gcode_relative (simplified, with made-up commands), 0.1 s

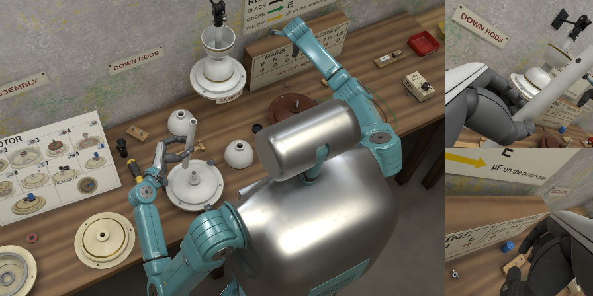R 620 -407 1094, 0 0 -100, 48 -88 0, 13, tips 17 27 106, 17 67 108, 6 44 74. L 425 130 1121, 0 -98 -18, -100 1 -6, 15, tips 15 -31 124, 21 -61 125, 4 -61 125. Base. Camera -373 444 2452, 47 -26 -84, -46 -89 1

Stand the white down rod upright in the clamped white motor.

T2 G91 G1 X-4.8 Y0.3 Z-3.8 A-2.2 B0.2 C0.2 S0.6
